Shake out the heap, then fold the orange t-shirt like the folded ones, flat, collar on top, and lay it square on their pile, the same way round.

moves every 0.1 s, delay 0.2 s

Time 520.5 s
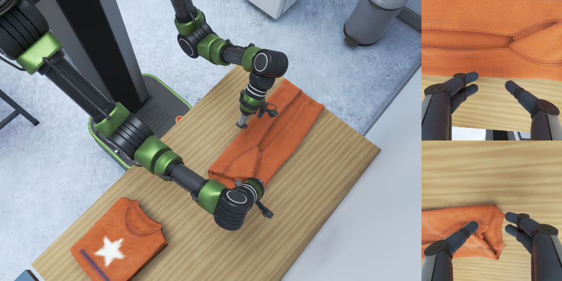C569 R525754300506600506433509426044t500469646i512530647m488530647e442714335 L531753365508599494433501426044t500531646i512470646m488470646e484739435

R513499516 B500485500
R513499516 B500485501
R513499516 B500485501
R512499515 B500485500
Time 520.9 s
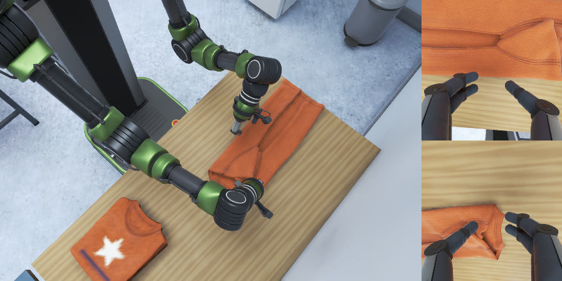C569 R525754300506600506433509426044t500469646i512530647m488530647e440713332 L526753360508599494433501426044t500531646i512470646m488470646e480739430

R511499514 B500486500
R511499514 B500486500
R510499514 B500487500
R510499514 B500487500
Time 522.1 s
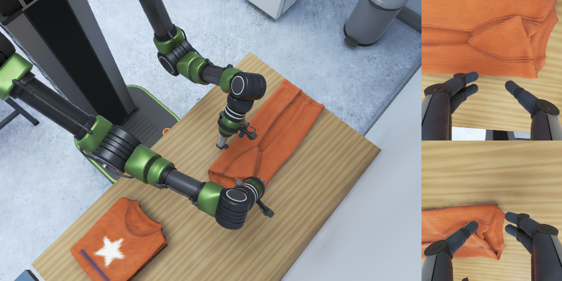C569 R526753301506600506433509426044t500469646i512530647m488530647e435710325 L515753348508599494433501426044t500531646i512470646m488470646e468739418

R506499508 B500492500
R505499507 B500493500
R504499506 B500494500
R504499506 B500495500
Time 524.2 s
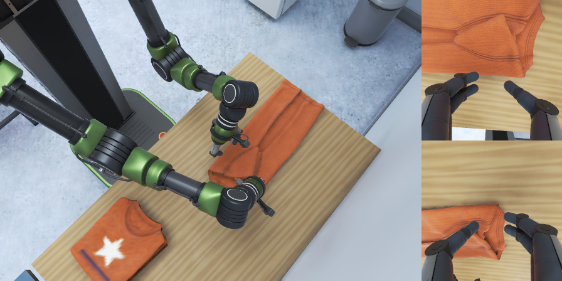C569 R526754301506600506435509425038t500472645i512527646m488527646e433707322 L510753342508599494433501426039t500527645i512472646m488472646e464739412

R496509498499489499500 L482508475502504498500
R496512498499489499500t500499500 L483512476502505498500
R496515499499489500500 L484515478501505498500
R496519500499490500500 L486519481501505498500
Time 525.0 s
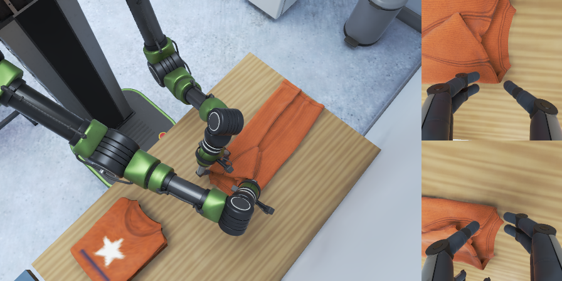C569 R524762300506600506454508412040t500471646i512528647m488528647e436703320 L500761327511599497426506433039t500528645i512472647m488472647e461738406

R498516501 L497520498501502500500
R498510501499499500500 L498512500
L499505500
hold
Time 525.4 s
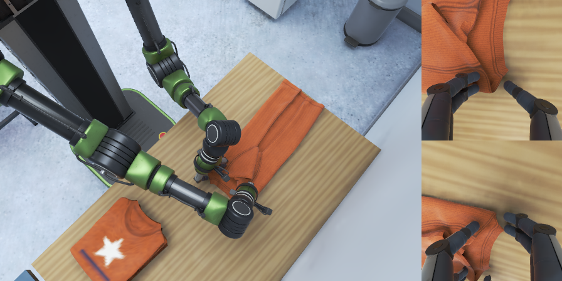C569 R524770300506600507458509409040t500471646i512528647m488528647e437700319 L499770325511599499424508436040t500529645i512472647m488472647e460738406

Rm500501500 Lt500501500
hold
hold
R499501502t500505500i500495500m500496501 L500501501t500496501i500506500m500505500
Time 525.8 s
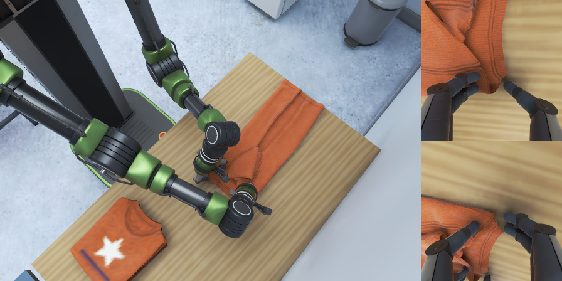C569 R524771300506600506459508409040t500471646i512528647m488527646e438699319 L499771325511599499423508436040t500528645i512472647m488472647e460738406

hold
R499501503t500505500i500495500m500496500 L501501502t500496500m500505500
Rt500505500i500495500m500495500 Lt500494500i500506500m500505500
R500501504t500505500i500495500m500495500 L502501503t500494500i500506500m500505500
R500501504t500505500i500495500m500495500 Lt500495500i500506500m500505500
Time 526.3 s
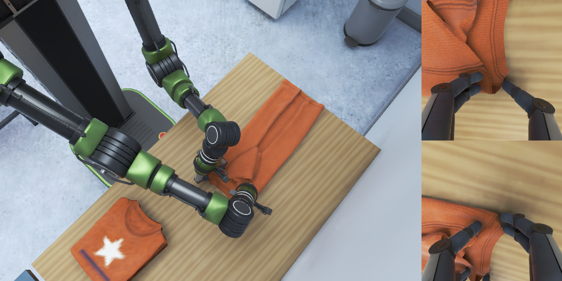C569 R524771300506600506459507409031t500476646i512523647m488525647e438698319 L499771325511599499423508436032t500525646i512477647m488476647e460738406

Rt500505500i500495500m500495500 L501501502t500494500i500506500m500505500
R499501503t500505500i500495500m500495500 L501501502t500494500i500506500m500505500
R499501503t500505500i500494500m500496500 L501501502t500494500i500506500m500505500
R499501503t500506500i500494500m500495500 L501501502t500494500i500506500m500505500
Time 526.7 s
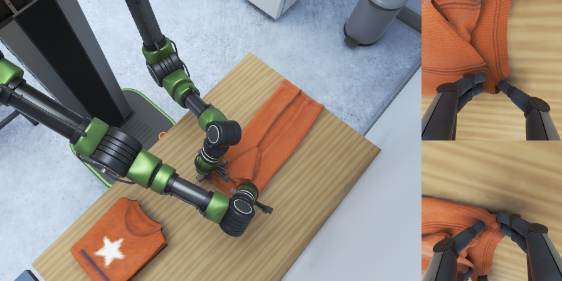C569 R525771301506600506459508409021t500481646i512517647m488520646e438698319 L500771326511599499423508436019t500518646i512484647m488480647e460738406

R499501503t500506500i500494500m500495500 Lt500494500i500507499m500505500
R498501503500500500500t500506500i500494500m500495500 L500501502t500494500i500507499m500505500
R498501503t500501500i500494500m500495500 L501501502t500494500i500506500m500505500
R498501503i500493499m500495500 Lt500494500i500505500m500505500
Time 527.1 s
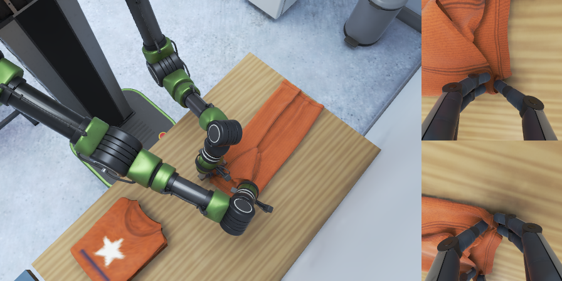C569 R525771302506600506459508409010t500486646i512511647m488515647e438698320 L500771326512599499423508436007t500511646i512490647m488484647e460738406

Ri500493499m500495500 Lt500493500i500506500m500506500
Ri500493499m500494500 Lt500495499i500507499m500506500
Ri500494499m500494499 Lt500498498m500507499
Rm500494500 Lt500496498i500505498m500503499
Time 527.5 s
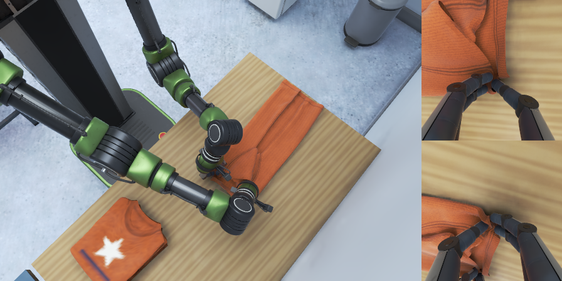C569 R525771302506600506459508409005t500486646i512506647m488510647e438699320 L500770326512599499423508436000t500508647i512493648m488487647e460738406

Rm500494500 Lt500482492i500513494m500511495
Rm500494500 Lt500470483i500522488m500520490
Rt500507497i500493497m500495497 Lt500464475i500529482m500526486
Rt500520491i500483492m500486492 Lm500525486
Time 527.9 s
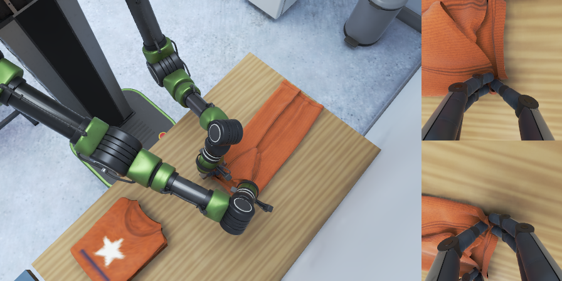C569 R525771302506600506459508409002t500485646i512504648m488505648e438699320 L501770326512599499423508436000t500506646i512495648m488491646e460738406

Rt500531482i500475485m500478486 Lt500467476
Rt500533480i500472483m500476485
Rt500531480i500473483
hold
R499499501 L500501501
R499497502500501500500t500530481 L500498502
R500493502499502500500 L500495502499499500500
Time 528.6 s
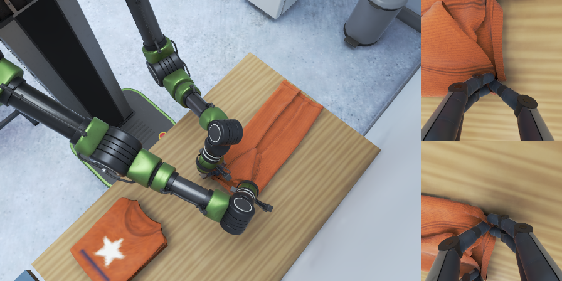C569 R525771302506600506459508409000t500489644i512501647m488503646e438699320 L501770326512599499423508436000t500504645i512495647m488492646e460738406

R500490503 L500491503497499501500
R500487503498503500500 L500488503496499501500
R500485503498503500500 L501486503496499501500
R499485503498503500500 L501485503496498500500
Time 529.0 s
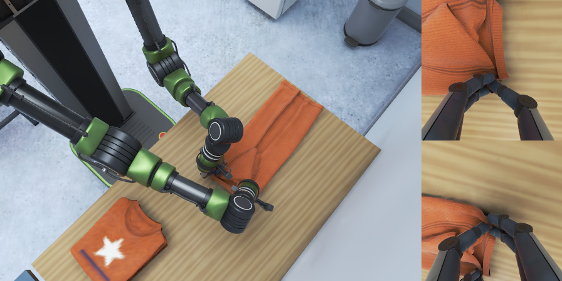C569 R525769303506600505458508410000t500489644i512501647m488502645e437701321 L501769327511599497424507436000t500503645i512496647m488492646e460739407

R499485503498503500500 L501485502496498500500
R500486502498503500500 L500487502
R500488502 L500489502497499500500
R499492501499502500500 L500492502
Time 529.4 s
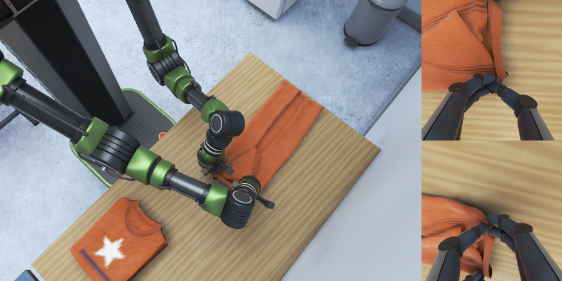C569 R526764303506600503454505411000t500489644i512501647m488502645e436704323 L501764328511599493425503434000t500503645i512496647m488492646e460739408

R499496501
hold
hold
hold
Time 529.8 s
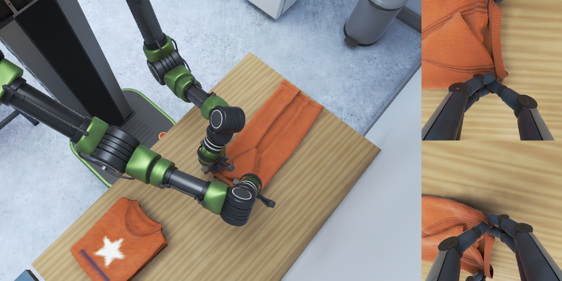C569 R526762304506600502453504412000t500489644i512501647m488502645e435705323 L502762328511599491425502433000t500503645i512496647m488492646e460739409

hold
hold
L499499500
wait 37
R500494502499501500500 L500495501498500500500
R501488503498502500500 L501489503496499501500
R502480506497504500500 L502481505494498501500
R504475508496505499500 L503476508492497501500
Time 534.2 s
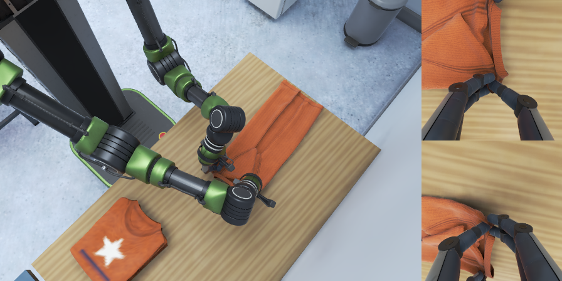C569 R526761304506600501452504412000t500489644i512501647m488502645e435706324 L502761328511599490425501433000t500503645i512496647m488492646e460739409

R505472510496506499500 L505473510491497501500
R506471511496506499500 L506472511491497502500
R507471512496506499500 L507472511491497502500
R508472513497506498500 L507472512491497501500
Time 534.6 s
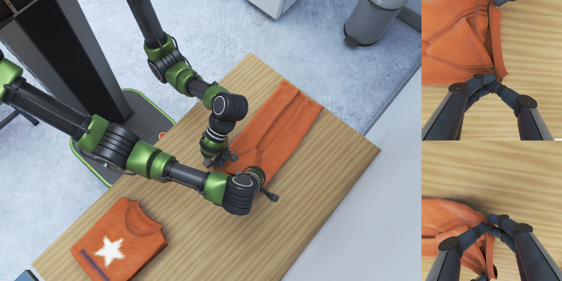C569 R528753306507600496447501415000t500489644i512501647m488502645e435707326 L503753330510598481428494431000t500503645i512496647m488492646e461740411

R508473513497506497500 L508473513491497501500
R509473514498507496500 L508473514492497501500
R509474515498506496500 L509474515492497502500
R510475516498506496500 L510475516492497501500
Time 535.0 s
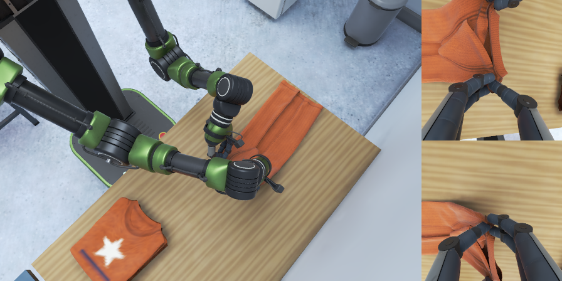C569 R531744310508599492441499419000t500489644i512501647m488502645e436707329 L506744334509595471430485430000t500503645i512497647m488492646e462740414

R511476517498506496500 L511476517492497501500
R511477518498505496500 L511478517493498501500
R510480515498504497500 L509482515494498501500
R508485512498503498500 L507486512
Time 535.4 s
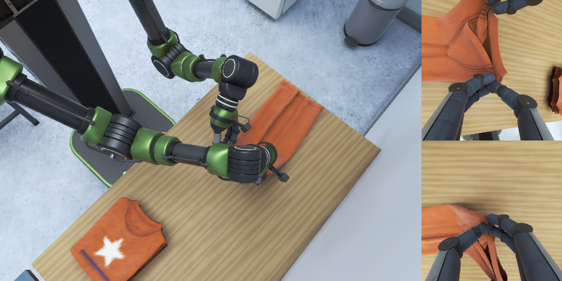C569 R535736315512599489436500424000t500489644i512501647m488502645e437707332 L510736339508592463433478429000t500503645i512497647m488492646e464740416

R504491507499502498500 L504491507498499500500
R501495503
hold
hold
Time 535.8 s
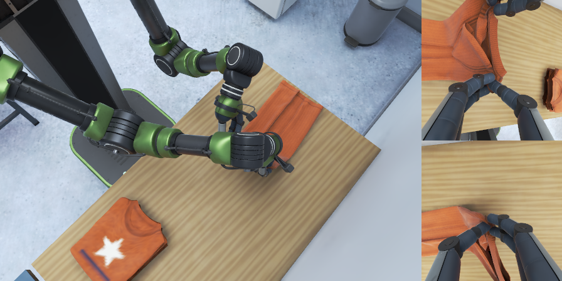C569 R538732319514598487433500426000t500489644i512501647m488502645e439706335 L512732342508591459434474430000t500503645i512497647m488492646e465740418

hold
hold
hold
R498499500
hold
R498499499
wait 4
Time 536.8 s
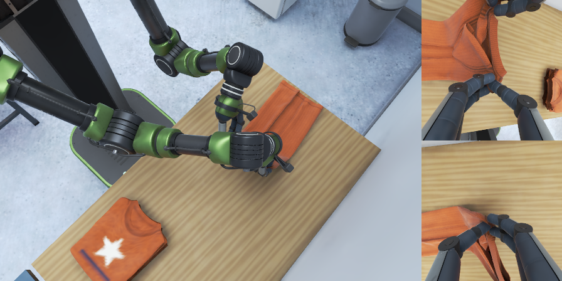C569 R538732319515598487433500426000t500489644i512501647m488502645e439706335 L513732343508591459434474429000t500503645i512497647m488492646e466740418

B500506500
B500518500
B500531500
L502500505499500501500 B500542500
B500550500
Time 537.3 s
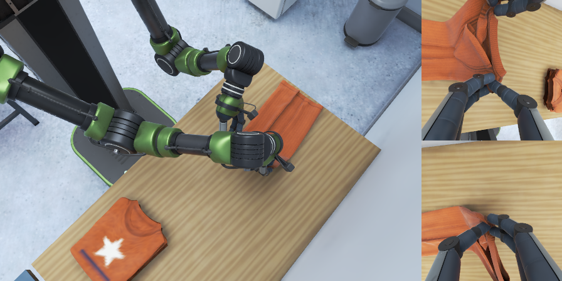C569 R539731320515598488433501426000t500489644i512501647m488502645e441706337 L514731344509591459434475429000t500503645i512497647m488492646e468740420

B500556500
B500560500
R498499500 B500560500
B500557500
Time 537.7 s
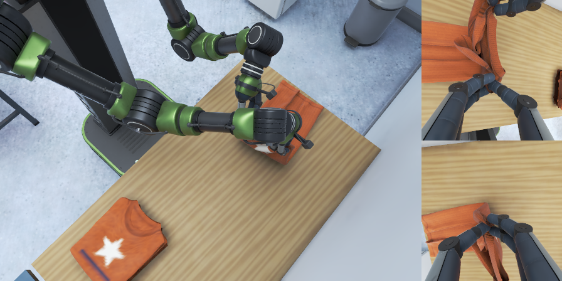C569 R554731337515598487433500426000t500489644i512501647m488502645e455706353 L528732361508591458434473430000t500503645i512497647m488492646e482740436

B500552500
B500544500
B500534500
B500522500
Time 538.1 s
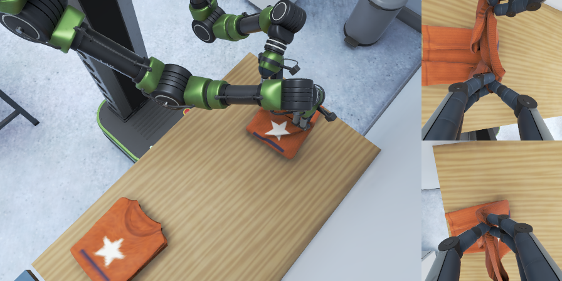C569 R570732356514598487433500426000t500489644i512501647m488502645e472706371 L545732379508591458434473430000t500503645i512497647m488492646e498740454

B500510500
hold
hold
hold
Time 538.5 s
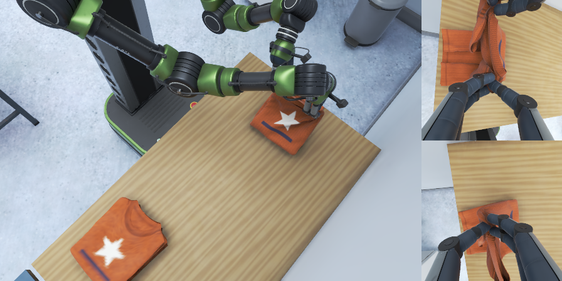C569 R577732363514598487433500426000t500489644i512501647m488502645e478706379 L552732387507591458434473430000t500503645i512497647m488492646e505740462

hold
hold
hold
hold
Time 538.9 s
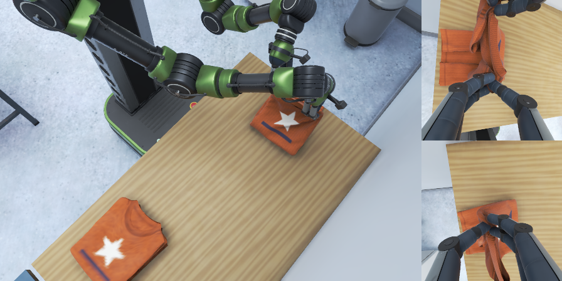C569 R577732363515598487433500426000t500489644i512501647m488502645e478706379 L552732386508591458434473430000t500503645i512497647m488492646e505740462

hold
hold
hold
hold
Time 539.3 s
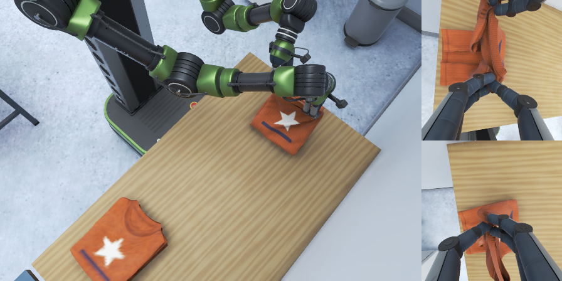C569 R577731363515598487433500426000t500489644i512501647m488502645e479706379 L552732387508591458434473430000t500503645i512497647m488492646e505740462

hold
R501501503500501500500 L501501503499500501500
R503504507499502499500 L503504507499500502500
R507508512499503499500 L507509511498499503500
R509512515498504498500 L510513515498499504500
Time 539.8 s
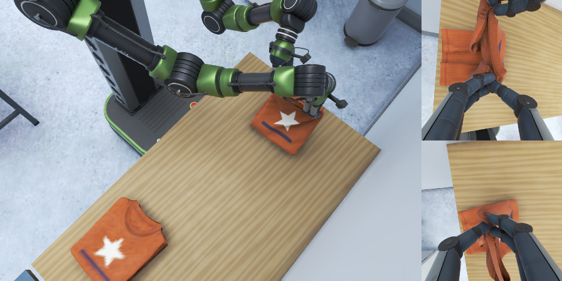C569 R577732363514598487433500426000t500489644i512501647m488502645e479706379 L552732387507590458434473430000t500503645i512497647m488492646e505740462

R510515517498504498500 L511515517498499505500
R511516517498505498500 L511516517498500506500
R511517517498505498500 L510517516497500506500
R510518516498505497500 L510518516497499506500
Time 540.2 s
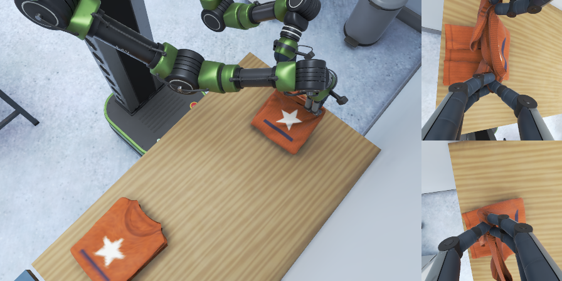C569 R581736368515598485429500429000t500490644i512501647m488502645e479707382 L556736392503590456436468430000t500503645i512497647m488492646e505741465

R509519516498505497500 L510519516498499505500
R508519516498505497500 L509519515498499505500
R508520515497505498500 L508520514498499505500
R508520514497504498500 L508520513498499506500
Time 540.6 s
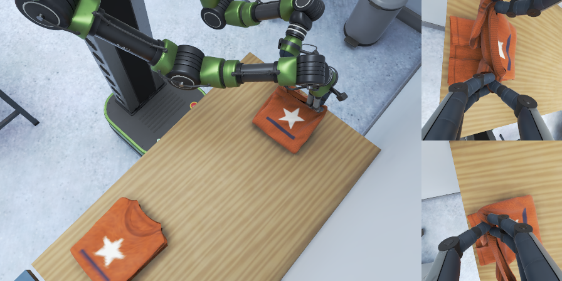C569 R585742373517597481425500433000t500490644i512501647m488502645e479708386 L559743397497588453439461431000t500503645i512497647m488492646e504742469

R508521513497504498500 L508521513498499506500
R507521512498505497500 L508522512498499505500
R506522512498505497500 L507523512498500505500
R505522511498505497500 L506523511498500505500
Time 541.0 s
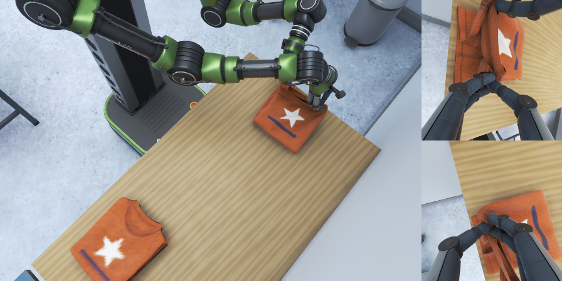C569 R588750378517596477422499437000t500490644i512501647m488502645e479708390 L563750401492587451443455431000t500503645i512497647m488492646e503742471

R505523511498504498500 L505523510499500505500
R505522510497504498500 L505523510499499505500
R504520508498504498500 L504520508499499504500
R502515506498503498500 L503515506499499503500
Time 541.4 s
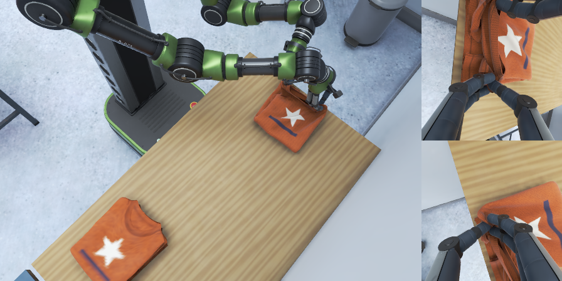C569 R590758382518595474419500442000t500490644i512501647m488502645e479709393 L565758405487585449446451432000t500503645i512497647m488492646e503743473

R500509504 L501509503
hold
R499501500
hold
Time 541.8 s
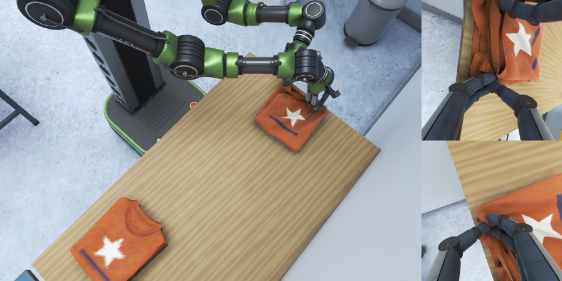C569 R591762384519594472417500444000t500490644i512501647m488502645e480708395 L566763407484584448448448432000t500503645i512497647m488492646e503743474

hold
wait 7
R496495497501499501500 L496495497
R493490493501498501500 L493490493501500498500
R489483487502497501500 L488483488502501497500
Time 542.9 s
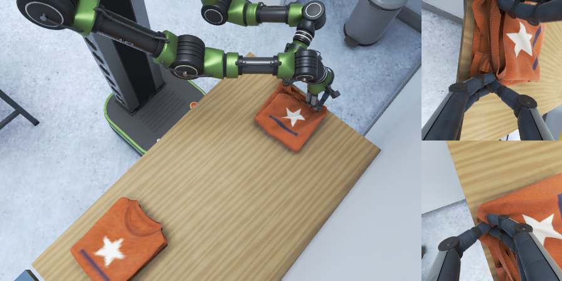C569 R592763384519594472417500444000t500490644i512501647m488502645e480708395 L566763407484584448448448432000t500503645i512497647m488492646e503743474

R486478483503496501500 L485478484502501495500
R484474481503495502500 L484474481502501495500
R483474480504494502500 L483473480502500494500
R483473480503494503500 L483473480502500494500
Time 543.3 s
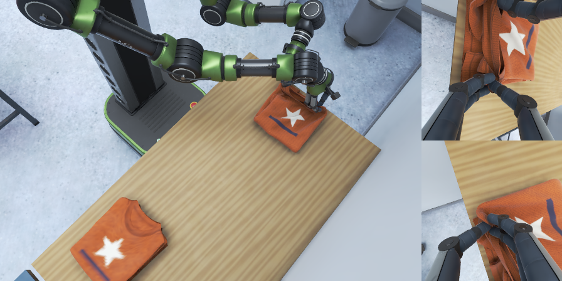C569 R589758380519595474419500442000t500490644i512501647m488502645e478710393 L564759404486585450446451431000t500503645i512497647m488492646e502743473

R483474479503495503500 L482474480502500494500
R483474479503495503500 L482474480502501494500
R483474479504496502500 L482474480502501494500
R483474479504495502500 L482474480502501494500
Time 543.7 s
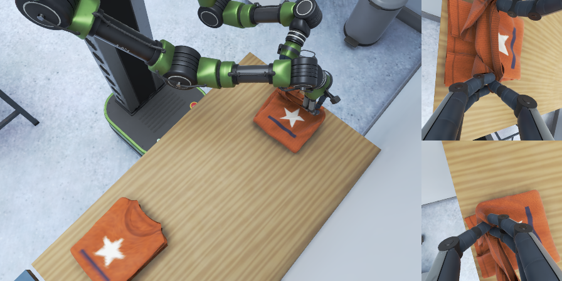C569 R584751375518596479422500437000t500490644i512501647m488502645e476712388 L559751398491587452443456430000t500503645i512497647m488492646e501743471

R482475479503496503500 L482474479502501494500
R482475479503496503500 L482475479501500493500
R482475478503496503500 L482475479501500493500
R482476478503496502500 L481476479501501494500
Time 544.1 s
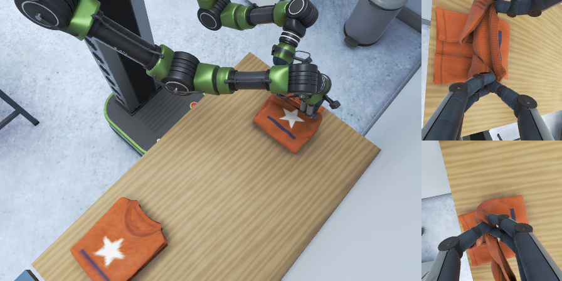C569 R578742367516597484426501433000t500490644i512501647m488502645e475712383 L553742390498589454439462430000t500503645i512497647m488492646e501742467

R482477477502495503500 L481476478501501494500
R482477477502495503500 L480477477501502494500
R482477477501495503500 L480477477501502494500
R481478477501496503500 L480478477501502494500
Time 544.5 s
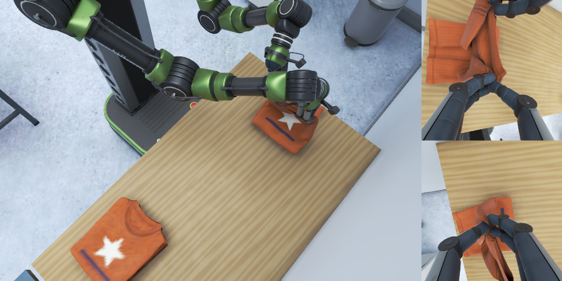C569 R573735361514598487429501430000t500490644i512501647m488502645e475710378 L548735384504589456437468430000t500503645i512497647m488492646e502741463

R481479477501496502500 L480480477501502495500
R480483475501496502500 L479483476501502495500
R479488474 L478487474
R477493473 L477493473
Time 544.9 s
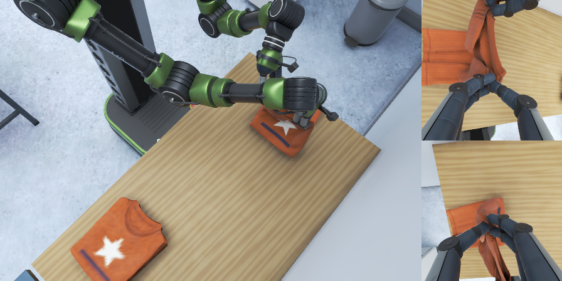C569 R567727352511599490433500426000t500490644i512501647m488502645e475708373 L541727375509590457433474431000t500503645i512497647m488492646e503740457

R477497474 L477497473
R479500477 L480500477
R484500482 L484500483
R490500489 L490500490
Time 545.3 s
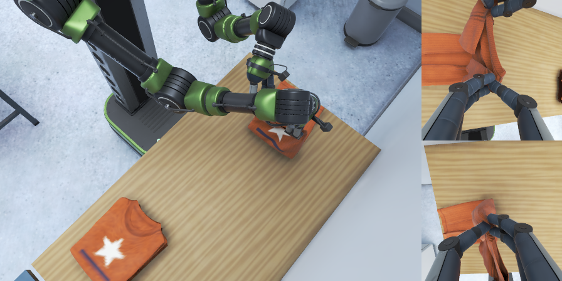C569 R560724343511599491435500424000t500490644i512501647m488502645e473708368 L534724366511590458431476431000t500503645i512497647m488492646e502738451

hold
hold
hold
hold
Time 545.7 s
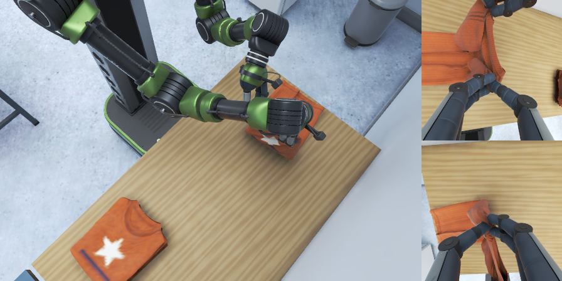C569 R556724338511599491435500424000t500490644i512501647m488502645e471709365 L530724362511590458431476431000t500503645i512497647m488492646e500738449

hold
hold
R500499502
hold
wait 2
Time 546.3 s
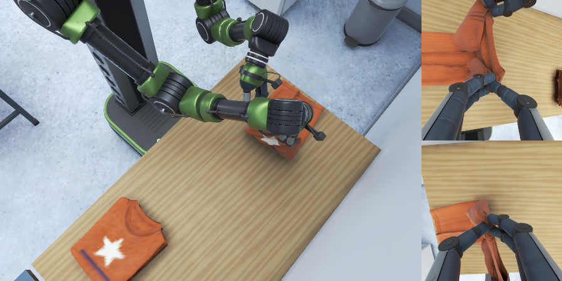C569 R556724338510599491435500424000t500490644i512501647m488502645e471709365 L530724362511590457431476431000t500503645i512497647m488492646e500738449

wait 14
R502500504 L502500504
R506500509 L506500509
R511502515 L511502515
R514503520 L515503520
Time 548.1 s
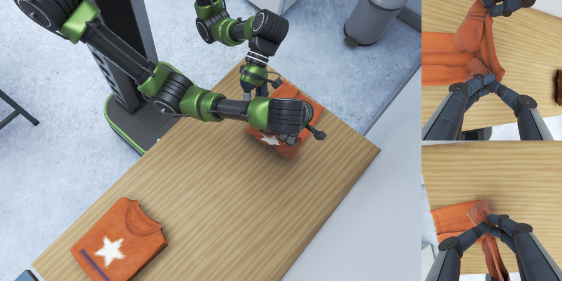C569 R556724339510599491435500424000t500490644i512501647m488502645e471709366 L531724362511590457431476431000t500503645i512497647m488492646e500738449

R516505522 L517506522
R517506523 L517507523
R516509522499501499500 L517510522500500501500
R515512522499502498500 L516512522500499503500
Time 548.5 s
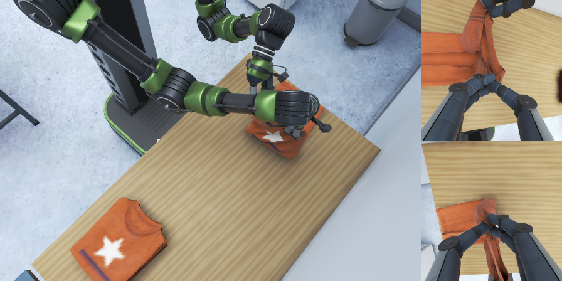C569 R561726344510599491435499424000t500490644i512501647m488502645e473708368 L535725367511590457431476431000t500503645i512497647m488492646e501739452

R514515521499503497500 L515515521500499504500
R514516521499503497500 L514517520500498505500
R513517520499504497500 L514517519499498506500
R513518520498504497500 L514518519499498506500
